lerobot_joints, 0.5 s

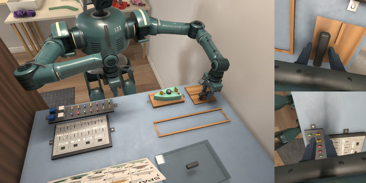R joints 97 24 -85 113 -81 95 0, 359 -42 152, -1 -1 -100, 100 0 -1, 23. L joints 84 70 -89 84 88 -86 -83, 470 456 53, 0 0 -100, -99 13 0, 42. Torso joints 373. Base. Camera 893 -123 743, -63 24 -74, 35 94 0
{"right_j1.pos": 96.6, "right_j2.pos": 24.4, "right_j3.pos": -85.2, "right_j4.pos": 113.4, "right_j5.pos": -81.1, "right_j6.pos": 94.8, "right_j7.pos": -0.5, "right_grip.pos": 21, "left_j1.pos": 84.1, "left_j2.pos": 69.6, "left_j3.pos": -88.8, "left_j4.pos": 84.3, "left_j5.pos": 88.3, "left_j6.pos": -85.5, "left_j7.pos": -83.0, "left_grip.pos": 39, "t1.pos": 373.4, "forward.pos": 0.0, "left.pos": 0.0, "turn_left.pos": 0.0}

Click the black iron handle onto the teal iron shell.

{"right_j1.pos": 96.6, "right_j2.pos": 24.4, "right_j3.pos": -85.2, "right_j4.pos": 113.4, "right_j5.pos": -81.1, "right_j6.pos": 94.8, "right_j7.pos": -0.5, "right_grip.pos": 21, "left_j1.pos": 84.1, "left_j2.pos": 69.6, "left_j3.pos": -88.8, "left_j4.pos": 84.3, "left_j5.pos": 88.3, "left_j6.pos": -85.6, "left_j7.pos": -83.0, "left_grip.pos": 0, "t1.pos": 373.4, "forward.pos": 0.1, "left.pos": 0.1, "turn_left.pos": 0.0}
